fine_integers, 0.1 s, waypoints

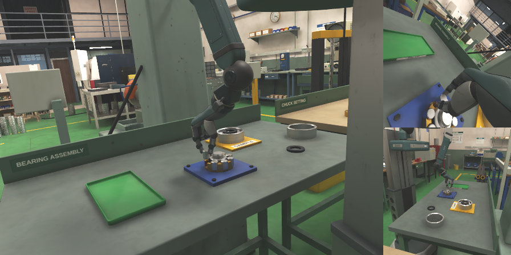R 353 210 75, 0 0 -100, 83 55 0, 6, tips 15 31 124, 16 60 125, 7 45 63. Base. Camera -348 425 318, 94 -24 -23, -27 -96 -9
35323,21014,7545,14876,27658,-52,630,1533,3129,12408,1631,6025,12545,662,4495,6296,0,0,0

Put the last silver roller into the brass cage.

35343,20987,7237,14864,27676,-45,0,1633,4732,11931,1853,4430,11949,660,4504,6297,20,0,2
